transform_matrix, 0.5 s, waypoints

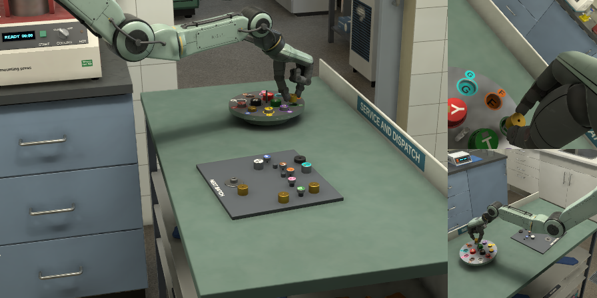R 805 171 961, 5 1 -100, 97 26 5, 8, tips 20 37 149, 21 74 150, 8 54 76, -14 51 67. Base. Camera 75 -1654 1640, 25 88 -39, 96 -29 -3
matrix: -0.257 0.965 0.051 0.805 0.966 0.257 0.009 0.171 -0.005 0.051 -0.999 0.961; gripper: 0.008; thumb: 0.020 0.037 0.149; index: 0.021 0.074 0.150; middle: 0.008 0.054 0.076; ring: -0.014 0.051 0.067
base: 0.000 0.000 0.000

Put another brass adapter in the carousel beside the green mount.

matrix: -0.257 0.965 0.051 0.805 0.966 0.257 0.009 0.170 -0.005 0.052 -0.999 0.948; gripper: 0.000; thumb: 0.021 0.050 0.145; index: 0.023 0.062 0.147
